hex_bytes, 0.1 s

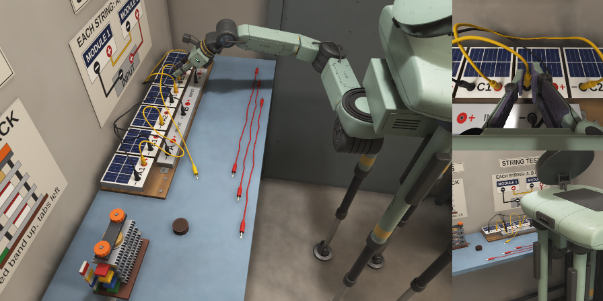R -180 723 1062, -72 68 13, 17 0 98, 12. Camera 806, 0 74 68, 100 1 0

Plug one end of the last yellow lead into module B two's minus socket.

7F38037F57FE7D17FDFBC
